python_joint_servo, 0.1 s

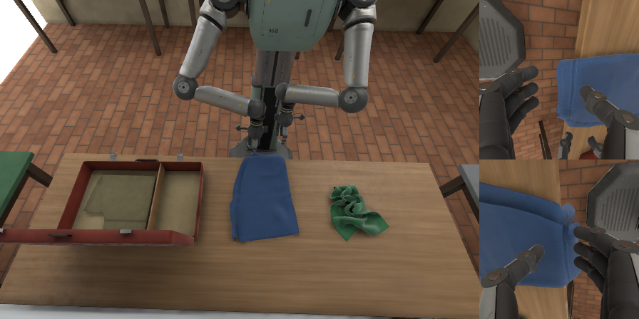R joints 45 31 -93 112 -74 -57 -17, 331 -99 85, 20 0 -98, -98 0 -20, 37, tips 0 -28 145, 23 27 147, 0 27 147, -23 27 147. L joints 58 6 -124 114 -83 -62 31, 268 48 88, 34 0 -94, 94 0 34, 53, tips 0 36 145, 23 -34 147, 0 -35 146, -23 -34 147. Torso joints 939. Base. Camera 1019 -159 1100, -51 -1 -86, -3 100 1
right.servo_j([0.778, 0.544, -1.614, 1.957, -1.287, -0.997, -0.295])
right.gripper.move(0.037)
right.move_thumb(0.000, -0.028, 0.145)
right.move_index(0.023, 0.027, 0.147)
right.move_middle(0.000, 0.027, 0.147)
right.move_ring(-0.023, 0.027, 0.147)
left.servo_j([1.021, 0.099, -2.160, 1.984, -1.448, -1.074, 0.541])
left.gripper.move(0.053)
left.move_thumb(0.000, 0.036, 0.145)
left.move_index(0.023, -0.034, 0.147)
left.move_middle(0.000, -0.035, 0.146)
left.move_ring(-0.023, -0.034, 0.147)
torso.move(0.939)
base.move(0.000, 0.000, 0.000)

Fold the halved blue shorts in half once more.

right.servo_j([0.812, 0.523, -1.573, 1.854, -1.273, -0.870, -0.381])
right.gripper.move(0.024)
right.move_thumb(0.000, -0.014, 0.141)
right.move_index(0.023, 0.019, 0.145)
right.move_middle(0.000, 0.020, 0.145)
right.move_ring(-0.023, 0.020, 0.145)
left.move_thumb(0.000, 0.036, 0.146)
left.move_index(0.023, -0.035, 0.147)
left.move_ring(-0.023, -0.035, 0.146)
